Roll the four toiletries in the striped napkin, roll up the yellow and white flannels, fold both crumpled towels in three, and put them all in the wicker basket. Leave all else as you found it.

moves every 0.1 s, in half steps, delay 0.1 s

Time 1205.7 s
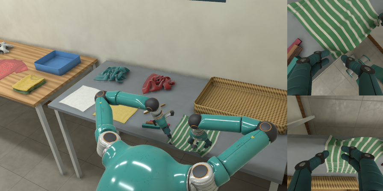C534 R549771526514595528407503538032t500475646i512524646m488524647e607709473 L508770553530595508527499404031t500524646i512476647m488477647e421721578

R514484501488468495500 L481476549498496508500i500498500m500498500
R514484501488466495500t500498500i500502500m500502500 L481478549496496509500t500502500i500498500m500498500
R516484500491466496500 L479478550497496511500
R517484502491468496500t500498500i500502500m500502500 L480476547499496510500t500502500i500498500m500498500
R518484504490468494500 L480476547498496508500m500499500
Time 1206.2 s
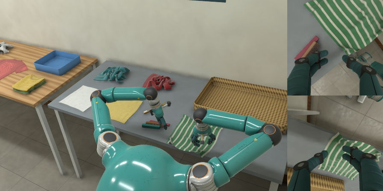C534 R554767526511597522401509507037t500472646i512526647m488526647e609709469 L502764567521598506530499405036t500527646i512474647m488474647e417719576

R518486504488466495500t500498500i500502500m500502500 L479478550498496508500i500498500m500498500
R516488505489468497500e499494494 L479480550498496508500m500499500
R518490504491468496500t500498500i500502500m500502500 L481482549498496508500
R518492504491466496500t500499500i500501500 L485488552499496507500
R517494507492466498500 L487492552499496507500e502492499
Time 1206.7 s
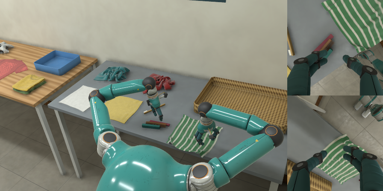C534 R558764527509598516404512475042t500470646i512529647m488529647e609709467 L497759580514599504534499406039t500528646i512472647m488473647e416718576

R517496507491468500500 L487500555499496507500
R519498506491468500500t500499500i500501500 L489504559498494505500
R518498508493466499500 L490508558497494506500
R518500508494466501500 L490508558498494505500
R518502508494466501500 L490508558498494505500
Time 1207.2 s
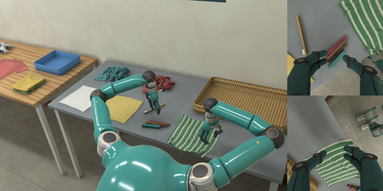C534 R563763529504599510416509446043t500469646i512530647m488529647e610711466 L494760595508600502538499408039t500528646i512472647m488473647e418718576

R519502510493466499500m500501500 L490508558499494507500
R517504511491466500500e498500505 L492508557499496507500
R517504511492466502500 L490506558498496505500
R516502509494466501500 L490506558498494505500
R518504508493468499500t500499500i500501500 L491508555498494505500
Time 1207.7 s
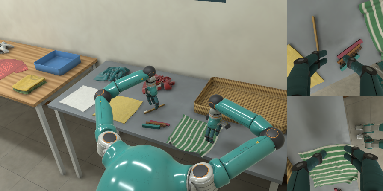C534 R568764531501600503437503422044t500469646i512530647m488530647e610712467 L491761611503600500543499410039t500528646i512472647m488473647e425719578

R515504508496474500500 L493506545500496504500
R510502506496480500500 L495504532
L498502517501498502500
R501500502
L500500500
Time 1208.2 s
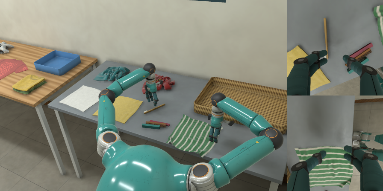C534 R570765533500600500450500414045t500468646i512530647m488530647e610713469 L490763618500600499545500411039t500528646i512472647m488473647e429720578

hold
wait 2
Lt500503501i500498501m500497501
Lt500514503i500487503m500486503
Lt500530503i500475503m500475503
Lt500537500i500462500m500462500
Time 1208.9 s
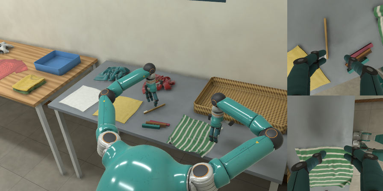C534 R570765533500600500449500414045t500468646i512530647m488530647e610713469 L490763618500600500545500411063t500541649i512461650m488461650e429720578

Lt500532497i500465497m500465497
Lt500518497
Lt500511497
Lt500506498
hold
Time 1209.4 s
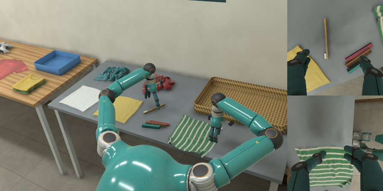C534 R570765533500600500449500414045t500468646i512530647m488530647e610713469 L490763618500600500545500411126t500574646i512427647m488426647e429720578

L501502502t500495500i500504500m500505500
L501506506m500505500
L500512509t500488500i500510500m500511500
L500518513500498500500t500489499i500510499m500511499
L500524516500496500500t500491499i500510499m500511499
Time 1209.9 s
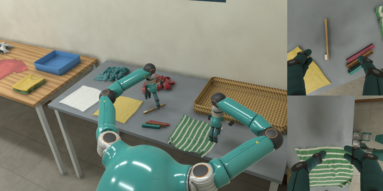C534 R570765533500600500449500414045t500468646i512530647m488530647e610713469 L490765620500600500545500411110t500564646i512436647m488437647e430721579

L500526516t500493500i500510500m500511500
L500524516500498500500t500495500i500511500m500512500
L500524516502498499500t500495500i500512500m500513500
L500524516502496499500t500494500i500511499m500512496
L500524516t500493500i500511494m500512491
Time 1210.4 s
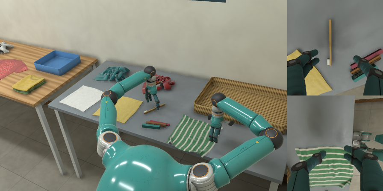C534 R570765533500600500449500414045t500468646i512530647m488530647e610713469 L490772625500600500548500412084t500555645i512452647m488455646e431724579

L500522516500498500500t500492500i500512489m500513485
L500522513500498500500t500491498i500513485m500511487
L500520513500498500500t500491494i500511489m500510492
L499520512500498500500t500490491i500510494m500510497
L501524511t500489487i500510498m500512499
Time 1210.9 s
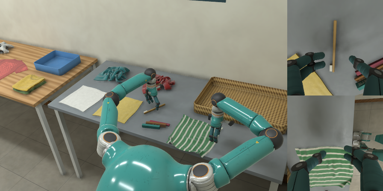C534 R570765533500600500449500414045t500468646i512530647m488530647e610713469 L490778629500600500550500413049t500539639i512472631m488474631e434726580

L502528508t500489489i500511499m500505500
L500528504t500491493i500505500m500505500
L499524503t500493497i500505500m500503500
L500516500t500494499i500503500
Lt500495500
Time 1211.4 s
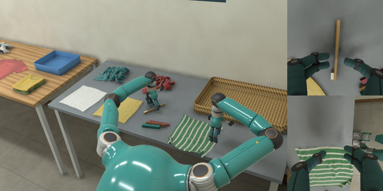C534 R570765533500600500449500414045t500468646i512530647m488530647e610713469 L490784629500600500550500413029t500527629i512481631m488481630e434730580

Lt500493500
hold
L500500500t500495500
Lt500499499i500502499m500502499
Lt500499500i500500501m500500501
L500502500t500499499i500502499m500501499
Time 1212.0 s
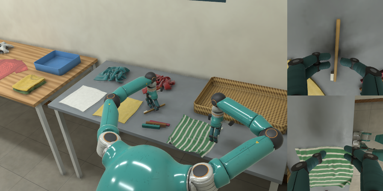C534 R570765533500600500449500414045t500468646i512530647m488530647e610713469 L491784629500600500550500413020t500520629i512483630m488483630e434730580

L500506500500498500500t500499501i500499501m500500501
L500510500
L500512500
L500510500501500502500
L500506500
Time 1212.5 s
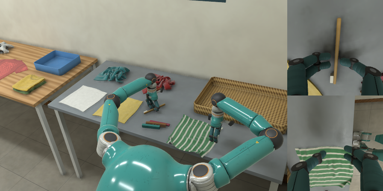C534 R570765533500600500449500414045t500468646i512530647m488530647e610713469 L490786629500600500551500414020t500519630i512482631m488483631e434731580

hold
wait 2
L500502500
hold
L500502500
L500502500
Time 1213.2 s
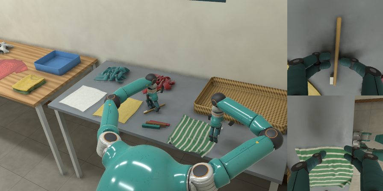C534 R570765533500600500449500414045t500468646i512530647m488530647e610713469 L491787629500600500551500414020t500519630i512482631m488483631e434731580

hold
L500502500
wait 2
Lt500497500i500503500m500503500
Lt500495500i500506500m500505500
Lt500495500m500505500
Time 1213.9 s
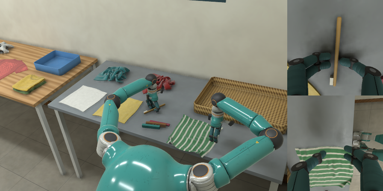C534 R570765533500600500449500414045t500468646i512530647m488530647e610713469 L491787629500600500551500414015t500517630i512484631m488485631e434731580

Lt500496500i500506500m500505500
Lt500497500i500506500m500505500
Lt500497500i500506500m500505500
Lt500499500i500506500m500505500
Lt500500499i500501499m500501499
